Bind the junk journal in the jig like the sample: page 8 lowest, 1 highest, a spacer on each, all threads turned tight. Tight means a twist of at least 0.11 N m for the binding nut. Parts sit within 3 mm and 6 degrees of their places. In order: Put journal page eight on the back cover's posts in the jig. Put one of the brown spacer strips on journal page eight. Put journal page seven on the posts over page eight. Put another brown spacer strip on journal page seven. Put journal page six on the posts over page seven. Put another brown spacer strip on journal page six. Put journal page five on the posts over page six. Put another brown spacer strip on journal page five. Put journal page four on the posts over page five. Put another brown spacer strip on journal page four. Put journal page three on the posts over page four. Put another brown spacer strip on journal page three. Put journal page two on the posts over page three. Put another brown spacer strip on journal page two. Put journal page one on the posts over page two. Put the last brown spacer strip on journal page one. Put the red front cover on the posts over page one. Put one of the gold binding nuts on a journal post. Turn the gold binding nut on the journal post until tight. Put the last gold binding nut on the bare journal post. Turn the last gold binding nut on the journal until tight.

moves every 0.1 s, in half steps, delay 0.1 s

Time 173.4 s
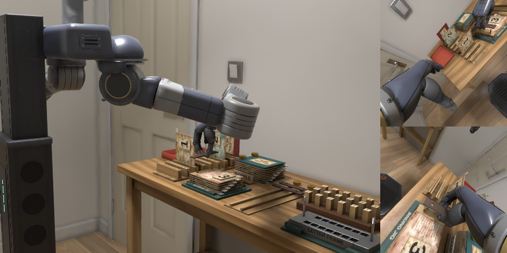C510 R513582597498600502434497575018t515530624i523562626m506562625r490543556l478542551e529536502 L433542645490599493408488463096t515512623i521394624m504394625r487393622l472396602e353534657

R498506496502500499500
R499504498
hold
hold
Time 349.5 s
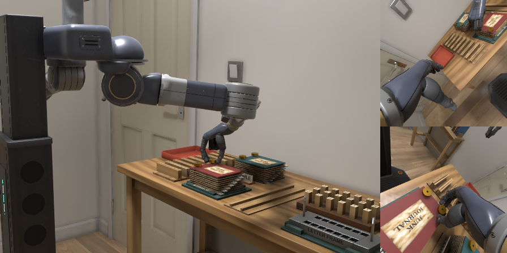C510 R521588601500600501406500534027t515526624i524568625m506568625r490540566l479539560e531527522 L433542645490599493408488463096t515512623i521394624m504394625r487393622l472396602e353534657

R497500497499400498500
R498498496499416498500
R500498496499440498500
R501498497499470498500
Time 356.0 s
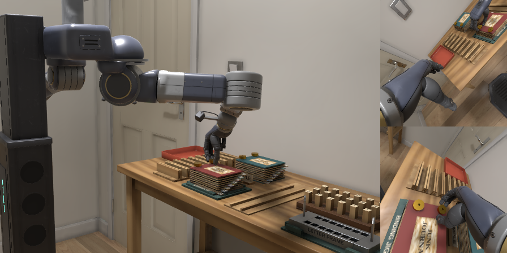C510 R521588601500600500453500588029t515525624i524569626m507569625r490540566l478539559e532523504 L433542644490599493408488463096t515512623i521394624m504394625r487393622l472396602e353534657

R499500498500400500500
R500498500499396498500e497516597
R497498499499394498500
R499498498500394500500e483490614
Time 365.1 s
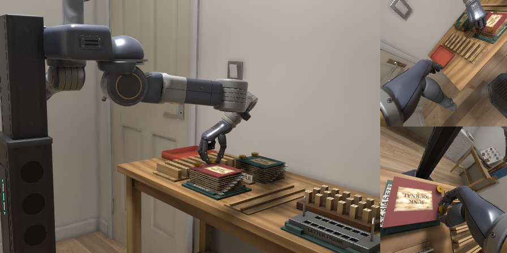C510 R521589601500600500400500490018t514530624i524562625m506564625r490540562l479540555e528525537 L433542645490599492408488463096t515512623i521394624m504394625r487393622l472396602e353534657

R498498496502612499500e520506387
R499500498500614500500t503513496r500501497l500501498e510496389
R499498498503608501500e503484405
R501498497502600499500
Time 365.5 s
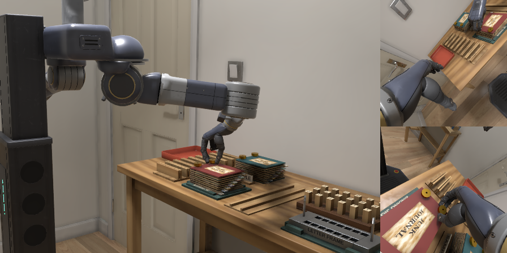C510 R521589601501600499426501567018t514530624i524562625m506564625r490541558l479541553e532526514 L433542645490599493408488463096t515512623i521394624m504394625r487393622l472396602e353534657

R499498498502584499500r499501498l500501498e499442452
R499498498502564499500e499426481
R501498497500552500500
R499498498500550500500
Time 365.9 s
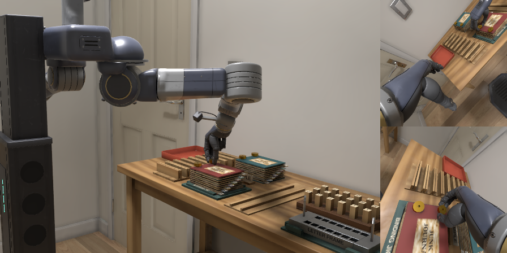C510 R521589601501600500475500597018t515530624i524562625m506564625r490542556l478542551e532514503 L433542645490599493408488463096t515512623i521394624m504394625r487393622l472396602e353534658

R499498498500548500500e490410533
R498498496500546500500e488422538
R498500496500544500500e494466522
R497500499501542502500e504518500
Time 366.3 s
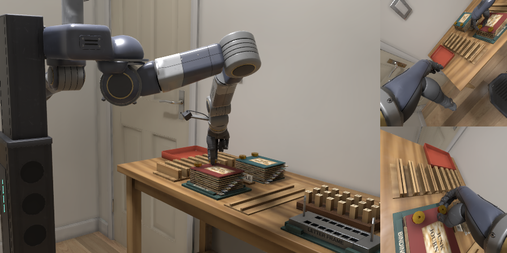C510 R521589601501600500514500599018t515530624i524562625m506564625r490542556l478542551e530497509 L433542645490599493408488463096t515512623i521394624m504394625r487393622l472396602e353534657

R497498499501542502500e512552486
R499498498500544500500e512566488
R499498498500550500500
R499498498500572500500
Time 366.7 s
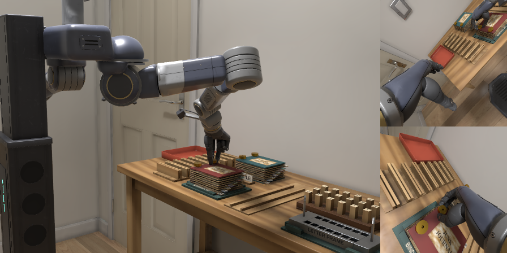C510 R521589601500600500546500589018t515530624i524562625m506564625r490542556l478542551e532508507 L433542645490599493408488463096t515512623i521394624m504394625r487393622l472396602e353534657

R499498498500592500500e505542563
R500498500500606500500
R500498500500610500500e492532605
R499498498499594498500
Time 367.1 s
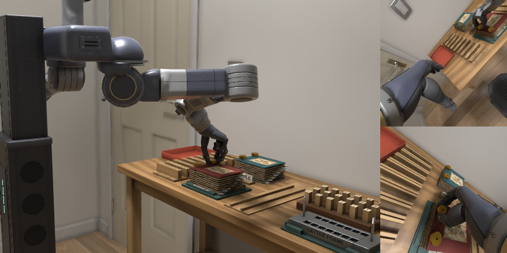C510 R521589601500600501595500533018t515530624i524562625m506564625r490542556l478542551e532517525 L433542645490599493408488463096t515512623i521394624m504394625r487393622l472396602e353534658

R497498499499570498500
R498498496500540500500
R498498496
R498498496498502501500
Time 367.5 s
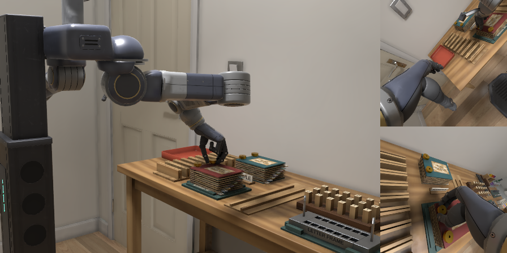C510 R521589601501600501600499500018t515530624i524562625m506564625r490542556l478542551e530521533 L433542645490599493408488463096t515512623i521394624m504394625r487393622l472396602e353534657

hold
hold
R499498498500498500500t501509498i499495499m500495498r500501500
R501498497500494500500t500503500i500498500m500499500
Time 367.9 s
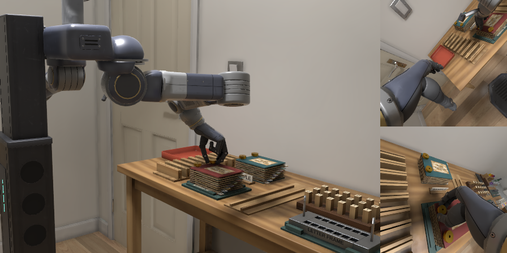C510 R521589601501600500600499500019t515529624i524562625m506564625r490542556l478542551e529521534 L433542645490599493408488463096t515512623i521394624m504394625r487393622l472396602e353534657

R499498498500486500500t500499500i500501500m500501500r500499500e505486487
R498498496500474500500t500498500i500503500m500502500r500499500
R499498498500452500500t500497500i500504500m500503500
R501500497501430502500e511480434
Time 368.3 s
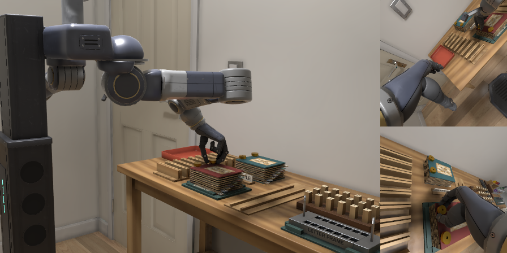C510 R521588601501600500598499522024t515527624i524565626m506566626r490541556l478542551e531518529 L433542645490599493408488463096t515512623i521394624m504394625r487393622l472396602e353534657

R500500496501412502500m500502500
R500498496500402500500e506472406
R498500496500406500500t500501500e500466422
R497500497501412502500i500502500r500500501l500500501e495458441
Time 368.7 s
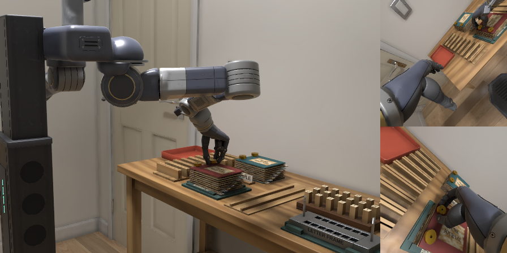C510 R521589601501600499561500579027t515525624i524567626m506568626r490541556l478542551e532511511 L433542645490599493408488463096t515512623i521394624m504394625r487393622l472396602e353534658

R497500499501424502500r500499502l500498502e492444471
R499500498503440501500
R502500499502450499500r500500502l500500501
R502500499500454500500l501500501
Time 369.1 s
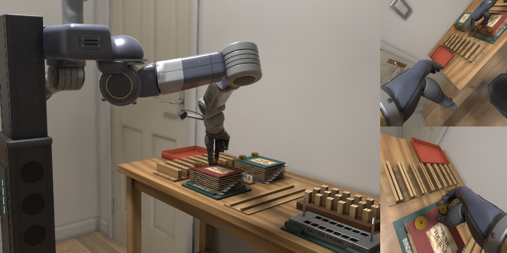C510 R520589601500600500520500598027t516526624i524569626m506568625r490540558l478540553e531503507 L433542645490599493408488463096t515512623i521394624m504394625r487393622l472396602e353534657

R502500499500456500500
R501500497500450500500e508582473
R498498496500442500500
R498498496500438500500t499499500
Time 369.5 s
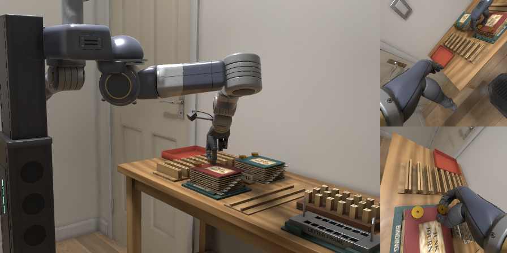C510 R521589601500600499484501599027t516527624i524569626m506568625r490541559l478540553e532509503 L433542645490599493408488463096t515512623i521394624m504394625r487393622l472396602e353534657

R497500499502430499500r500500501l500500501
R497500499500414500500r500500503l500499503e502550545
R497500499500402500500i499500500r500500504l500499504
R498500501500398500500l501500504e498518592
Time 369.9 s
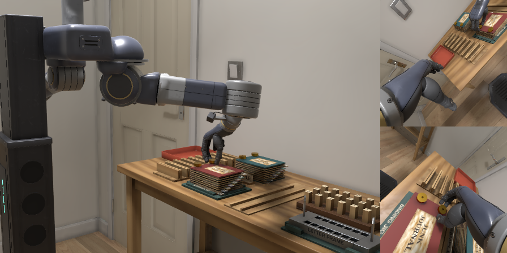C510 R521588601500600500432500573027t515526624i524569626m506568625r490541561l478539556e532525507 L433542645490599493408488463096t515512623i521394624m504394625r487393622l472396602e353534657

R499500498499396498500r500500502l501500502
R501500497499394498500r500500502l500500502e484492617
R499500498499400498500l500500501
R499498498499418498500r500499501
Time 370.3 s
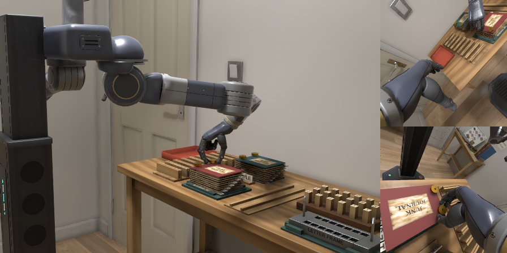C510 R521589601500600500400500495027t515526624i523569626m506568625r490541565l478539559e529526534 L433542645490599493408488463096t515512623i521394624m504394625r487393622l472396602e353534657

R499498498499444498500
R500500496499472498500
R500500496
hold
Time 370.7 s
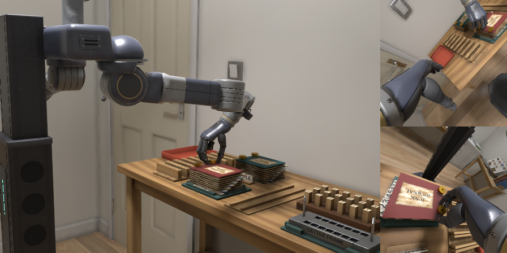C510 R521589601500600500405500469028t515525624i523569626m506568625r490540565l479539559e526526541 L433542645490599493408488463096t515512623i521394624m504394625r487393622l472396602e353534657

hold
Rt500505500i500494500m500495500r500500501
hold
Rt500499500i500493500m500494500
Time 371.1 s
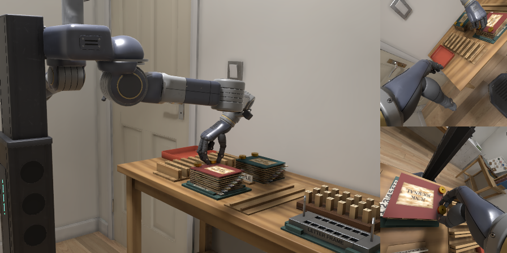C510 R521588601500600500405500469024t515527624i523566626m506565626r490540566l479539559e526526541 L433542645490599493408488463096t515512623i521394624m504394625r487393622l472396602e353534657

Rt500499500i500493500m500494500
Rt500505499i500497499m500498499
Rt501514497i499496498m500497498r500501498l500500499
Rt502521494i499493497m500494496r500500497l501500497
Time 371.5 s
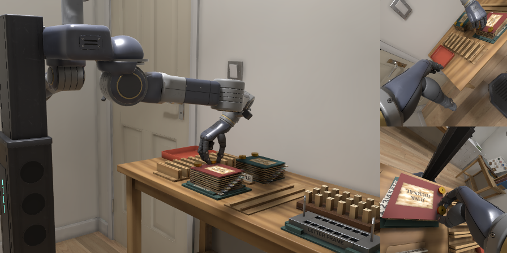C510 R521588601500600500405500469021t515526625i524562626m506562626r490540566l479539559e526526541 L433542645490599493408488463096t515512623i521394624m504394625r487393622l472396602e353534657

Rt502521494i499491497m500492496r500500497
R498498496500508500500i499490497m500491496r500500497l501501497e502496495
R498498496500526500500t501517495i498491497m500492497r500500497e509496479
R498500496502550499500t500513497i498493498m500494498r500500497l500500498
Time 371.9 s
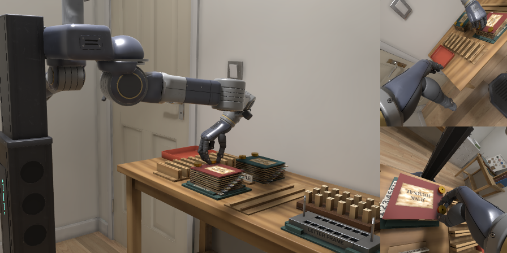C510 R521589601500600499403500474018t516529624i524562626m506563625r490540562l479540556e527525541 L433542645490599493408488463096t515512623i521394624m504394625r487393622l472396602e353534657

R498500496502580499500t501514496r500500497l500500498e523512421
R499500498502602499500l500500498
R501500497503612501500i499494498m499493497r500501497l500501498e516506389
R501500497503610501500t503516496i499493498m499492497l500501498
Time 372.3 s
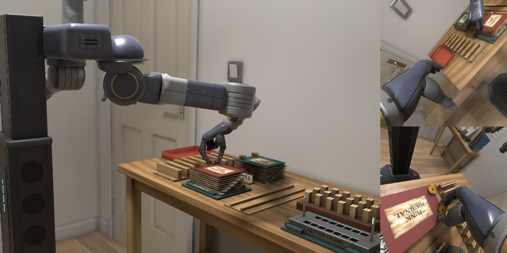C510 R521589601501600500407501537019t514529624i524562625m507563625r490540559l479540553e531527524 L433542645490599493408488463096t515512623i521394624m504394625r487393622l472396602e353534657

R501500497500604500500t503518495i499492497m499491496e502476412
R499498498500596500500t504519494i498491497m500490496r499501499l500501499
R499498498503580501500e500438463
R499498498503562501500r500502499
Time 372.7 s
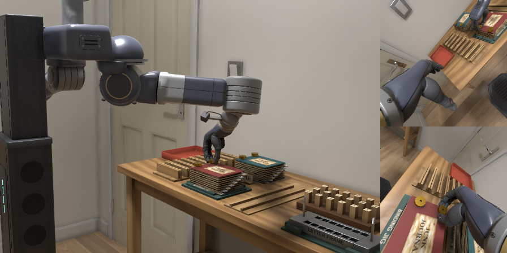C510 R521589601500600500464500593018t515529624i524562625m507563625r490541556l478542551e532518503 L433542645490599493408488463096t515512623i521394624m504394625r487393622l472396602e353534657

R499500498500554500500m499490496e497422508
R500500500500552500500t503515496i499492498m499491497
R499498498500550500500t503513497i499493498m499492497
R499500498500546500500e491444530
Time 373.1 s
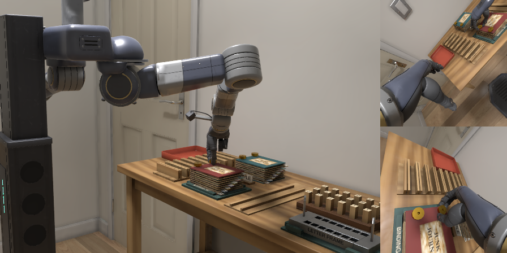C510 R521589601500600500498500600018t515529624i524562626m506563626r490543556l478542551e531505505 L433542645490599493408488463096t515512623i521394624m504394625r487393622l472396602e353534657

R497500499500542500500e501500508
R499500498500542500500t502514496e511546489
R499500498503544501500t503516495i499492497e512562486
R499500498502554499500t503518494i499491497m500490496
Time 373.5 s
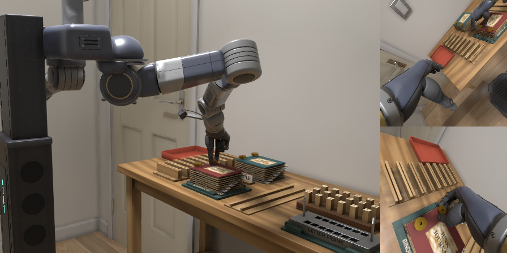C510 R521589601500600499530501595019t515529624i524562626m506563626r490543556l478542551e531502507 L433542645490599493408488463096t515512623i521394624m504394625r487393622l472396602e353534657

R499500498500574500500t503519494i498490497
R500500500500590500500e506542560
R500500500500590500500
R501500497500584500500e495530580
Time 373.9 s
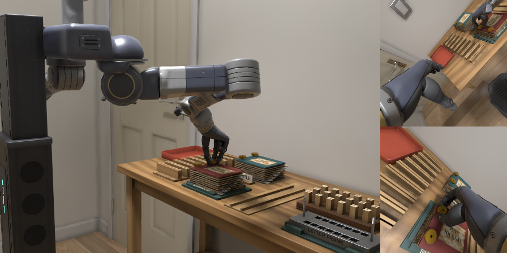C510 R521589601500600500582500558018t513530624i524560625m506564626r490543556l478542551e532514518 L433542645490599493408488463096t515512623i521394624m504394625r487393622l472396602e353534657

R502500495500576500500
R502502495500568500500t508519495i499493498m499488495e490520563
R501502493500556500500e487504557
R500502494498544501500t510519494i499495498
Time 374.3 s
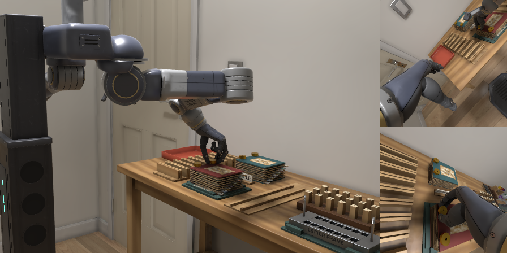C510 R521589602500600501599500511017t511530624i524559625m506564625r490543556l478542551e530518531 L433542645490599493408488463096t515512623i521394624m504394625r487393622l472396602e353534658

R500502494498526501500
Rt511519494i498494498m500487495
hold
R501502493500502500500t512518494m499487495
hold
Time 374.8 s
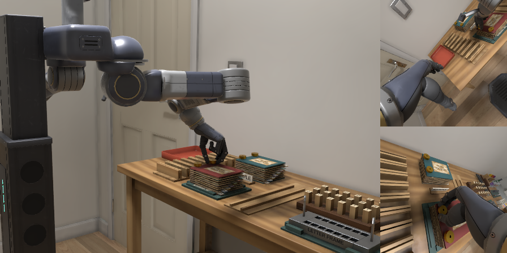C510 R521589602501600500600499500017t511530624i525560625m506564625r490543556l478542551e529519534 L433542645490599493408488463096t515512623i521394624m504394625r487393622l472396602e353534658

hold
R501500497500500500500t513519494i497493497
hold
hold
R500498496
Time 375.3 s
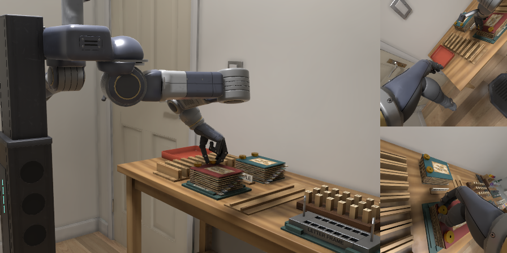C510 R521589602501600500600499501017t512530624i524560625m506564625r490543556l478542551e529519535 L433542645490599493408488463096t515512623i521394624m504394625r487393622l472396602e353534658

R499500498500500500500
R498500496t500515495i498493498m500487495
hold
Rt497514495
Rt497513496i499494498
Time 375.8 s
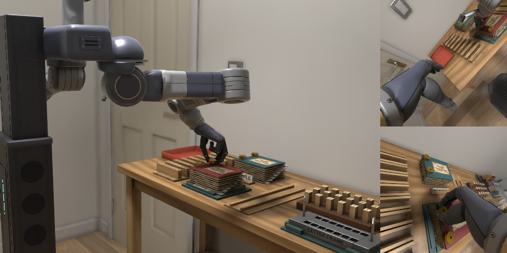C510 R521589602501600500600499501012t522533624i523558625m505563625r490543556l478542551e529519535 L433542645490599493408488463096t515512623i521394624m504394625r487393622l472396602e353534658

Rt499506498i499497499m500494498
Rt501500500i500501500m500501500
Rt501499500i500502500m500502500
Rt500498500i500503500m500503500
Rt500497500i500504500m500503500
Rt500496500m500503500
Rt500498500i499502500m500503500
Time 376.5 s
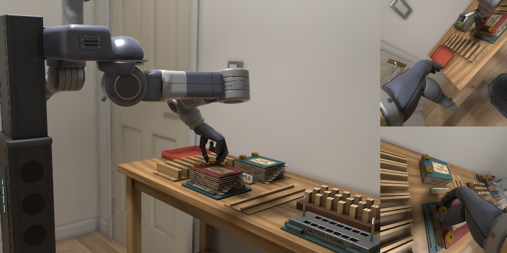C510 R521589602501600500600499501019t523530624i524562625m505567625r490543556l478542551e529519535 L433542645490599493408488463096t515512623i521394624m504394625r487393622l472396602e353534658

hold
Rm500502500
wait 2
Rt492503500i501497500m501496500r500497510l501497509
hold
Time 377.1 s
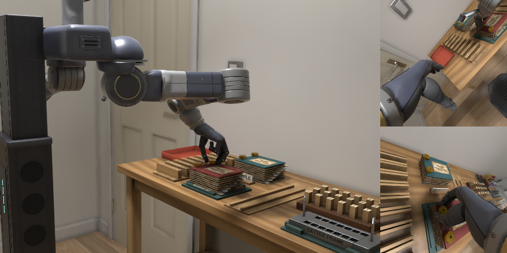C510 R521589602501600500600499501024t522528624i523564625m505570625r490543556l478542551e529519535 L433542645490599493408488463096t515512623i521394624m504394625r487393622l472396602e353534658

Ri500496500m501495500
Rt498498500i500498500m500495500
Rt499502499m500499499
Rt500510498i499497499m500497498r500501498l500501498
Rt500516496i499495498m500495498r500500497l501500497
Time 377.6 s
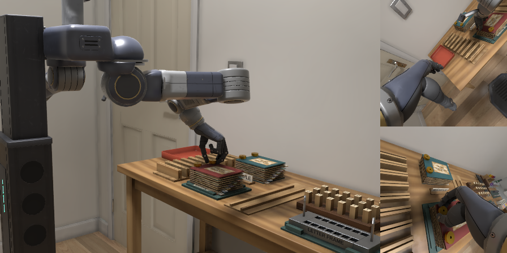C510 R521589602501600500600499501020t517529624i524561625m506566625r490540566l479539560e529519535 L433542645490599493408488463096t515512623i521394624m504394625r487393622l472396602e353534658

Rt500511497i499496498m500495498r500500497l501500497
Rt499511497i499495498m500494498r500500497l501500497
Rt499511497m500493498r500500497
Rt500512497i499495499r500500497l500500498
Rt500513496i499494498r500500497l500500498
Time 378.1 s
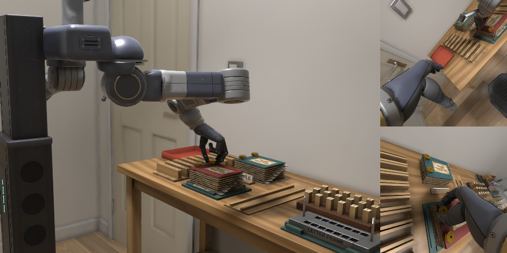C510 R521589602501600500600499501017t517531624i524561625m506566625r490540561l480539555e529519535 L433542645490599493408488463096t515512623i521394624m504394625r487393622l472396602e353534658

Rt500515495i499493498m500492497l500500498
Rr500501498l500501498
Rt500515495
Rr499501499l500501499
hold
Rm499491497r499501499l500501499
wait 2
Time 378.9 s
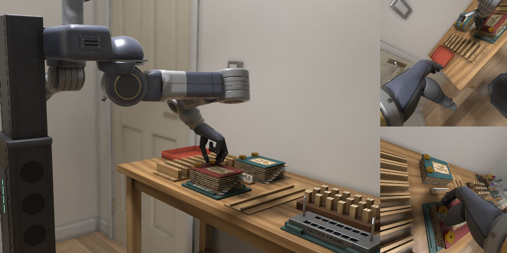C510 R521589602501600500600499501016t517532624i524559625m506565625r490543556l478541551e529519535 L433542645490599493408488463096t515512623i521394624m504394625r487393622l472396602e353534658

Rm500492497r500502499
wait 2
Rt498514496i498492497m500490496r500499501l500500501
Rt501500499i502500499m499501499r500499502
Rt502496500i504503500m499505500r500499502l500499502
Rt500496500i504502500m500505500r500500502l501499502
Rt497497500i504499500m503504500r500500502
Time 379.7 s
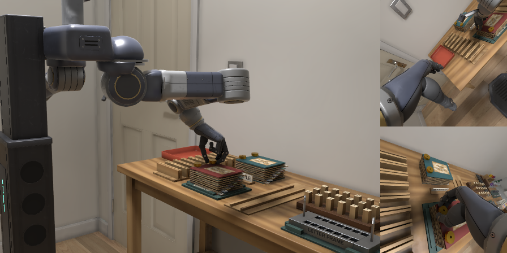C510 R521589602501600500600499501021t518529624i527561624m505568625r490542558l478541553e529519535 L433542645490599493408488463096t515512623i521394624m504394625r487393622l472396602e353534658

Rt495498500i503496500m505502500l501500502
Rt495499500i502496500m505501500r500500502
Rt497504500i499495500m503496500
Rt499513497i495493498m500490498l500500501
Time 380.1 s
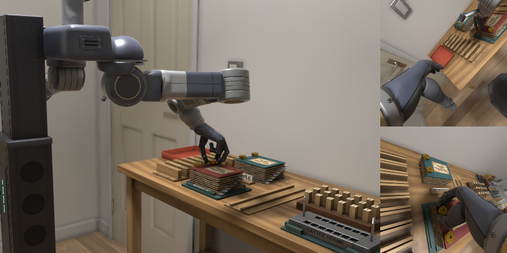C510 R521589602501600500600499501023t513526624i531557624m510571625r490542560l479540555e529519535 L433542645490599493408488463096t515512623i521394624m504394625r487393622l472396602e353534658

Rt500520495i493490497m498484496
Rt505522494i495494498m497485495r500499501
Ri496496499
Ri497496498m496486495
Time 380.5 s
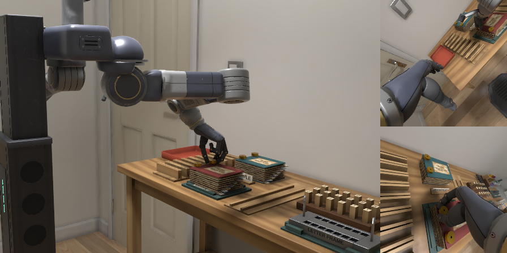C510 R521589602501600500600499501015t513530624i526554624m511565625r490541561l478540556e529519535 L433542645490599493408488463096t515512623i521394624m504394625r487393622l472396602e353534658

Rt503520493i497496498m495486495
Rt503520493i497497498
Rt503520493i496497497m496485494
hold
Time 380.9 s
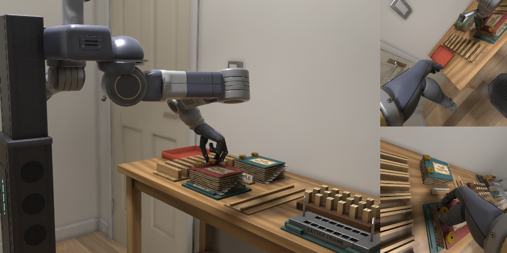C510 R521589603501600501600499501012t517533624i522555624m507565625r490541562l478540556e529519535 L433542645490599492408488463096t515512623i521394624m504394625r487393622l472396602e353534658

Rt502519494i497497498m497484494l500500501
Rt502519494i498498498
Rt505501500i499507501m497497500
Rt506498500i501509502m497500500
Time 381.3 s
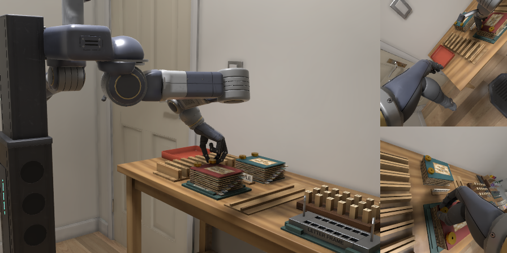C510 R521589603501600501600499502012t518534624i520556623m502565625r490541562l478540557e529519535 L433542645490599492408488463096t515512623i521394624m504394625r487393622l472396602e353534658

Rt506497500i503509502m497502500l501500500
Rt502497500i504504501m499503500
Rt496496500i506499500m504504500
Rt491495500i507494500m509504500
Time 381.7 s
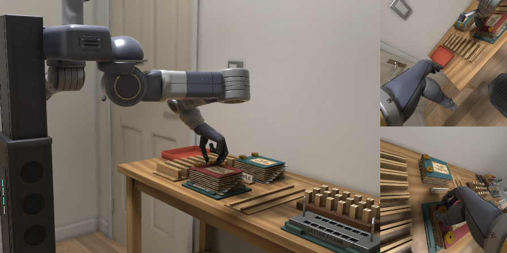C510 R521589601501600500600499501021t524530624i524566625m499567625r490541562l479540557e529519535 L433542644490599493408488463096t515512623i521394624m504394625r487393622l472396602e354534658

Rt489496500i506491500m510503500
Rt492500500i503492500m507500500
Rt496509498i497492498m503493498
Rt500518496i493490497m499487497
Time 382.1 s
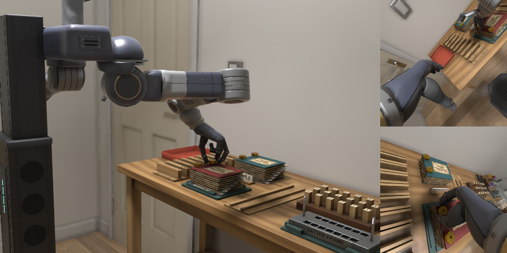C510 R521589602501600500600499501021t512527624i531556625m510569625r490541562l479540557e529519535 L433542645490599493408488463096t515512623i521394624m504394625r487393622l472396602e353534658

Rt501522494i493490496m497485495
Rt505521494i496495498m497486495
Ri497497499m497486495
Rt505521493i497497498m496486495
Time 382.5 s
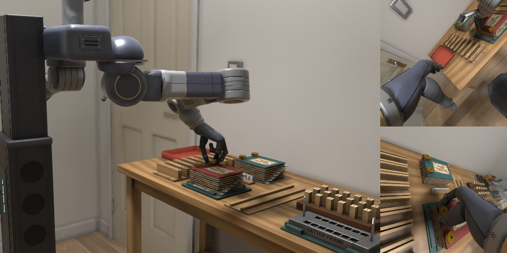C510 R521589602501600500600499501014t514531624i525553624m510565625r490541562l479540557e529519535 L433542645490599492408488463096t515512623i521394624m504394625r487393622l472396602e353534658

Rt503520493i497497498
Rt503520493m496486494
Ri497497498m496485495
Rt503520494i497498498
Ri497498498
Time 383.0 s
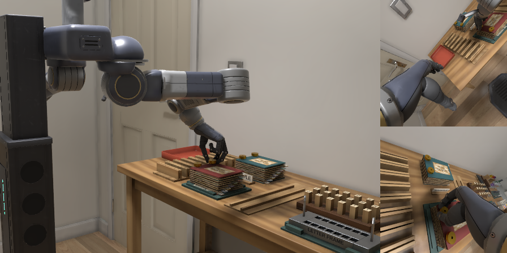C510 R521589603501600501600499501012t517533624i521555623m505565625r490541562l479540557e529519535 L433542645490599492408488463096t515512623i521394624m504394625r487393622l472396602e353534658

Rm499484494
Rt504499500i501508501m497499499
Rt506496500i503510501m496502499
Rt504496500i504508502
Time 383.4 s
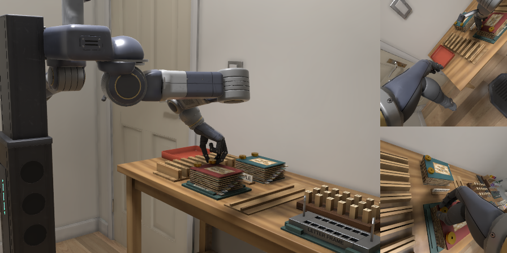C510 R521589602501600500600499501017t521532624i522562624m501565625r490541562l479540557e529519535 L433542645490599493408488463096t515512623i521394624m504394625r487393622l472396602e353534658

Rt499496500i505501501m501504500
Rt494496500i506496500m506504501
Rt491496500i506493500m509503501
Rt491498500i504493500m508501500
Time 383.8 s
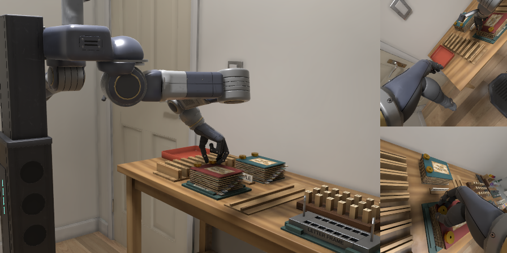C510 R521589602501600500600499501023t519528624i528562625m505570625r490541562l479540557e529519535 L433542645490599493408488463096t515512623i521394624m504394625r487393622l472396602e354534658

Rt495505499i499493499m504496499
Rt498515497i494491497m500489497
Rt500521494i492489496m498484495
Rt505521494i495495498m497485495
